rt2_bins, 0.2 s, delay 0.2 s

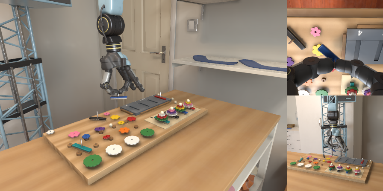R 560 -46 116, 8 -3 -100, 50 87 2, 0, tips 0 -14 157, 30 106 172, 0 9 159, -30 106 172. Camera 895 -757 373, -28 90 -32, 95 30 -1

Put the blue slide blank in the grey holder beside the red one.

0 143 150 126 126 124 100 255 128 128 128 128 128 128 128 128 128 128 128 128
